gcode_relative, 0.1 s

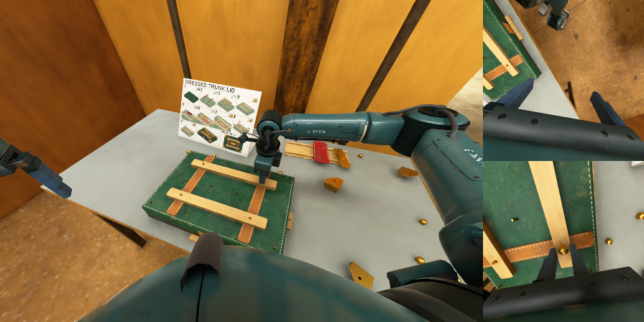R 449 -152 110, -1 -1 -100, 87 -49 0, 26. L 310 331 303, 1 0 -100, -34 94 0, 110. Base. Head -10 45. Camera 109 -14 547, 70 -12 -71, -17 -98 0

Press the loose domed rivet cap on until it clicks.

T1 G91 G1 X0.0 Y0.1 Z1.8 A-0.2 B0.0 C0.0 S25.6
